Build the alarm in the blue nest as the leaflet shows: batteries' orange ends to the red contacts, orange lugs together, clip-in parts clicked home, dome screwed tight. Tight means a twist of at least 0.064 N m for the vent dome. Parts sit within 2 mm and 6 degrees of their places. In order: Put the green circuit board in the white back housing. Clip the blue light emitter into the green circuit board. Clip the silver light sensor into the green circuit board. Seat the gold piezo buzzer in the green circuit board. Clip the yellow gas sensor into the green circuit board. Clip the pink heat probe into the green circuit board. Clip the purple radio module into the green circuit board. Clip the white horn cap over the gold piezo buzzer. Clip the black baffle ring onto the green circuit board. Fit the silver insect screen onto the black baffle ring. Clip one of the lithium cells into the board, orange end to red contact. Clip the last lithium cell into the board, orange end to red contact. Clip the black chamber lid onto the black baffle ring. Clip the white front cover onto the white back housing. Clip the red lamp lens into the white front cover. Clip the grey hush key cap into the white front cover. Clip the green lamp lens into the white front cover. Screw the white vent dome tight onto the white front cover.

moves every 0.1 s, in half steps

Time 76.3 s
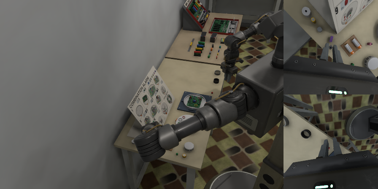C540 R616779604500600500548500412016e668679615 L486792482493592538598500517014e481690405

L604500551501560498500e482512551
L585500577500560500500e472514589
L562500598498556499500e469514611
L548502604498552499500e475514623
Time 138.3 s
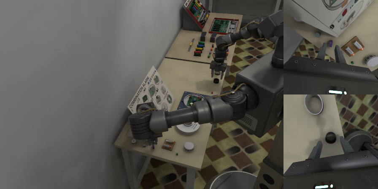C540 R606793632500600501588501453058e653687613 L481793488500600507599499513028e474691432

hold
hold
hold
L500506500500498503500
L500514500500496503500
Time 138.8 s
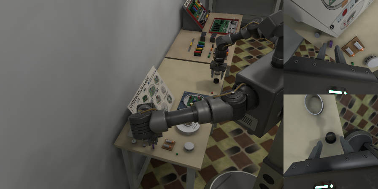C540 R607793632500600501588501453058e653687613 L481794488499600507599500513028e474691432

L500522500500496500500
L500526500500496500500
L503522500500496500500
L503514500500496500500
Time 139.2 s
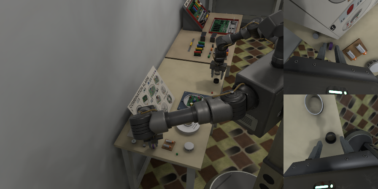C540 R606793633500600501588501453058e653687613 L482799488499600507599500516028e474694434

L500506500
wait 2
L501500498500500500472
hold
L500500500
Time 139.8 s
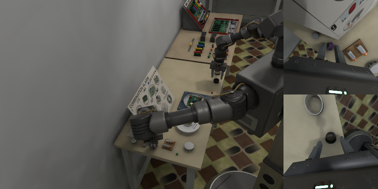C540 R607793633500600501588501453058e653687613 L482800488499600507599500517022e474695434

hold
hold
hold
hold
hold
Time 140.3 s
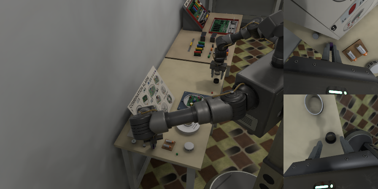C540 R607793632500600501588501453058e653687613 L482800488499600507599500517009e474695434

L502488501
L505474504e497482500
L519458514500504500500e496474509
L538452530500506500500
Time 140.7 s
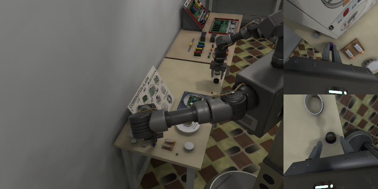C540 R606793632500600501588501453058e653687613 L483795489499600507599500516009e474692434

L559464551500510500500
L576482568500512500500
L585492580500514500500
L583494583498514499500e511504614
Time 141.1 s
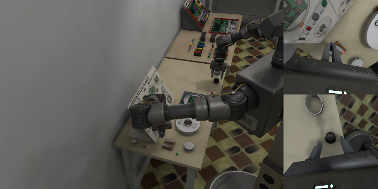C540 R607793632500600501588501453058e653687613 L497790501499600507600500508009e474692449

L581494586498516499500
L575492587500516500500
L573492590500514500500
L570494594500514500500
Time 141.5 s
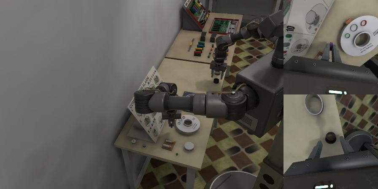C540 R607793632500600501588501453058e653687613 L513789520500600507600500497009e479693473

L564494596500514500500e547498609
L564494599503516500500e552496602
L562492598503516500500
L562492598500514500500
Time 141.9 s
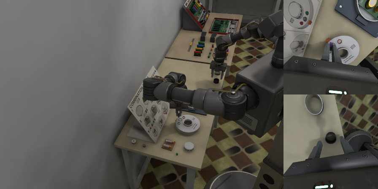C540 R607793633500600501588501453058e653687613 L526787540501600507599500486009e489693494

L562492598500514500500
L563492600502514501500
L562492598502514501500e577494578
L564492599500516500500e587490578
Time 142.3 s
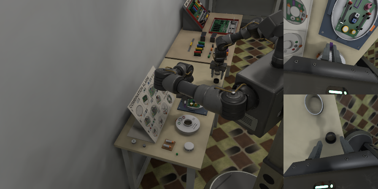C540 R607793633500600501588501453058e653687613 L539786560501600507597500477009e504692511

L561492596500516500500e590492570
L561494596502514501500e600496570
L557496591502512501500
L551502582502512501500
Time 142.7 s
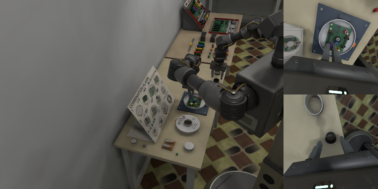C540 R607793633500600501588501453058e653687613 L552785579502600506594500467009e524691526

L538520557503510500500
L524536535
L508536516
L501526506500500500500
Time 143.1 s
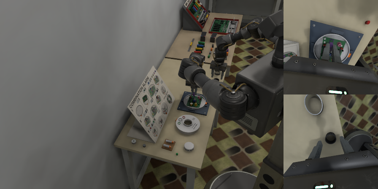C540 R607793633499600501588501453058e653687613 L557790588503600507593500463009e537696531

L497512500
hold
hold
L501500498
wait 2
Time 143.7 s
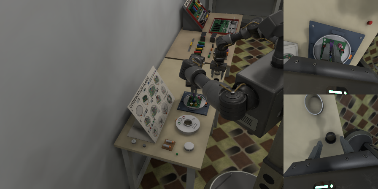C540 R607793633500600501588501453058e653687613 L557792588503600507593500463009e538697531

hold
L501506498
L503510500
L503510500
L500508500
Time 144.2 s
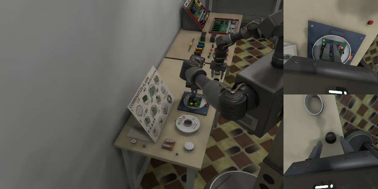C540 R607793633500600501588501453058e653687613 L558793588503600506593500463009e539698531

L500508500
L500508500
L500506500
L500506500
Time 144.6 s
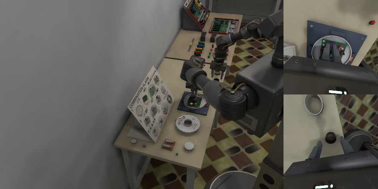C540 R607793633500600501588501453058e653687613 L558795588503600507593500463009e540699531

hold
hold
L500510500
L500514500
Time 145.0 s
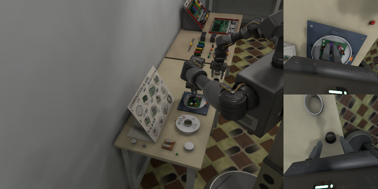C540 R607793632499600501588501453058e653687613 L558795588502600507593500463009e540700531

L500518500
L500522500
hold
hold
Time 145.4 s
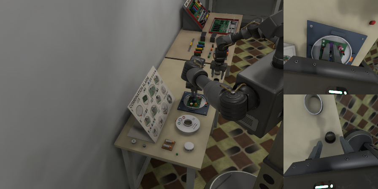C540 R607793632499600501588501453058e653687613 L558795588502600507593500463009e541700531

L500510500
L498502499
L498498499
L500496500
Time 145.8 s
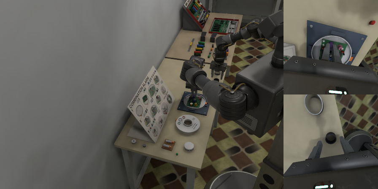C540 R607793633500600500588501453058e653687613 L558795588503600506593500463009e539700531

L500494500
hold
hold
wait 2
L498502499
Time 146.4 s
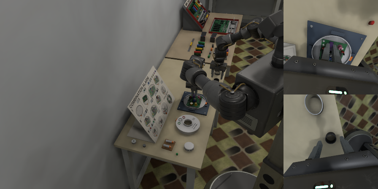C540 R607793633500600500588501453058e653687613 L558794588503600507593500463009e539699531

L498506499
hold
L500504500499500502510
L500502500499500502505
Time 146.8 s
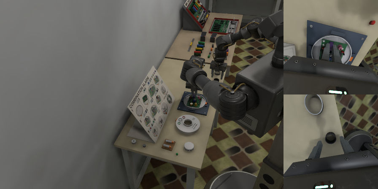C540 R607793632500600501588501453058e653687613 L558795588502600506593500463009e540700531

hold
hold
hold
hold
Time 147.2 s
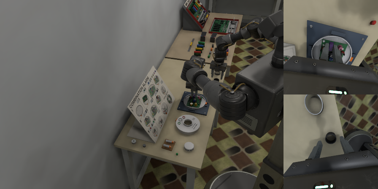C540 R607793633500600500588501453058e653687613 L558795588502600506593500463014e541700531

L500488500
L498476496
L489458482501500498500
L477450461501502498500e422456478
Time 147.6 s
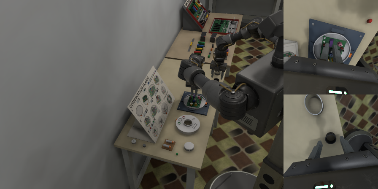C540 R607793633499600500588501453058e653687613 L556790586502600507593500463014e536697530

L458464435503504500500e398464460
L446486411503506500500e387480445
L440500399502506497500
L438504398502506497532
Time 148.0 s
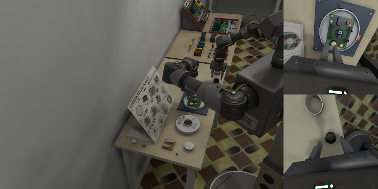C540 R607793632500600500588501453058e653687613 L546786568503600509591501459014e514692520

L438504398501506498500
L443504399501506498500
L441504398501506498500e419494414
L441506398501506498500e424496407
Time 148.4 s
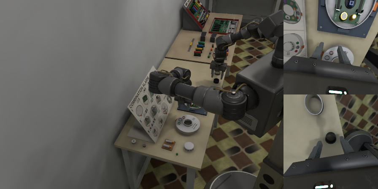C540 R607793633500600500588501453058e653687613 L533787548504599511589501455046e495692502

L442504400501504498500e432494406
L440504399501504498500e437500397
L440504399502506497500e443494392
L442504400502506497500e451498387
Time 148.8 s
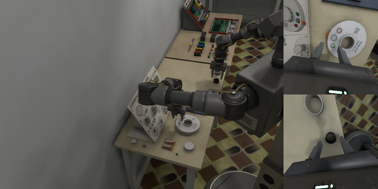C540 R607793633500600500588501453058e653687613 L521788527506599512588500452046e482691481

L442504400501506498500e458496385
L442504400501506498500e464496377
L442502400503506500500e473494374
L440504399501506498500e481496370
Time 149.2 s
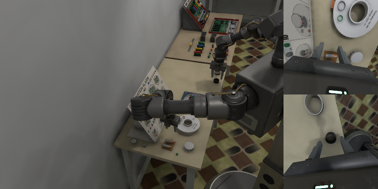C540 R607793633500600500588501453058e653687613 L509789507507599513586501448046e475690456

L440504399502506497500e491492367
L440504399502506497500
L440502399503506500500
L438504405503506500500
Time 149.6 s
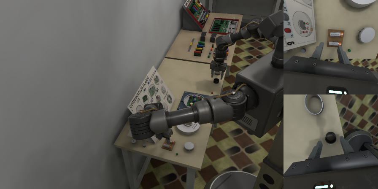C540 R606793632500600501588501453058e653687613 L497789486510598515583500445046e474688429

L425504420504506498500
L410506440502506497500
L400504481502508497500
L395506522504508498500e490492535
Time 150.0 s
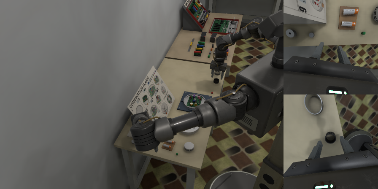C540 R607793632499600501588501453058e653687613 L478790477513598517580500440046e477687415

L402504557503508500500e481494573
L411502574502506501500e481506587
L423502578501504498500e487510592
L430504568501504498500e490512592
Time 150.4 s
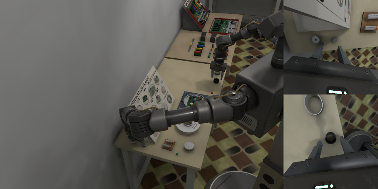C540 R607793633500600500588501453058e653687613 L460791492515597518578499437046e474688431

L440506558503504500500e495510581
L455510544
L473512527
L488514513
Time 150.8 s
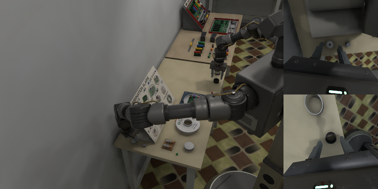C540 R606793633500600501588501453058e653687613 L452794500516597518577500436046e474690445

L495510504
hold
L500500500500502500500
hold
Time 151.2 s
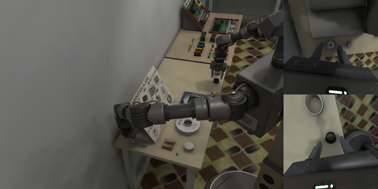C540 R607793632500600501588501453058e653687613 L452794500516597518576500435046e474691446

hold
hold
L501506498
L501514498
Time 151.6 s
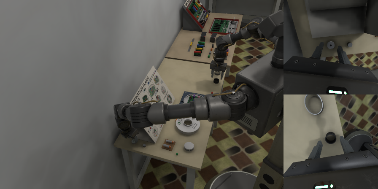C540 R607793632500600501588501453058e653687613 L452795500516597518576500435046e474691446

L501524498
L502528501
L500524500
L500516500
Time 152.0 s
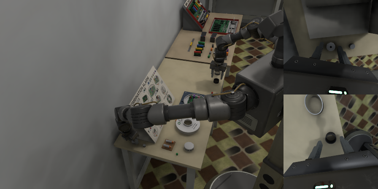C540 R606793633500600501588501453058e653687613 L452800500516597518576500435046e474695448

hold
hold
L501500498
L501500498500498500472
hold
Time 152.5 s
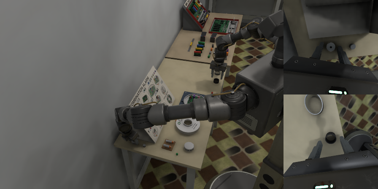C540 R607793633500600501588501453058e653687613 L452801500516597518576500435046e474695448

L500500500
hold
hold
hold
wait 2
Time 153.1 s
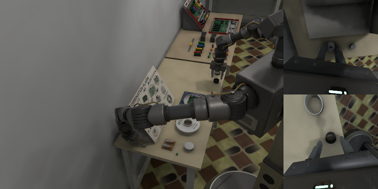C540 R607793632500600501588501453058e653687613 L452801500516597518577500436027e474695448

L501490496
L503476490
L513458475
L530448462
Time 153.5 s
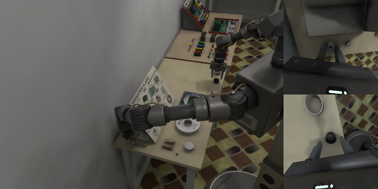C540 R606793633500600500588501453058e653687613 L454795496515597518577500436027e474692444

L561458450
L587478445e506480410
L600490442e510486415
L604492442e513490421
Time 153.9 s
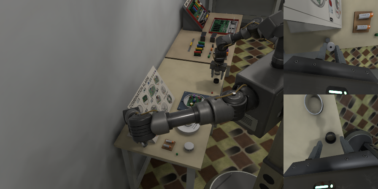C540 R607793632500600500588501453058e653687613 L471790485515597519577501436027e475687426

L603492447500502500500
L608494450500504500500
L610492469498508499500
L613492491500514497500
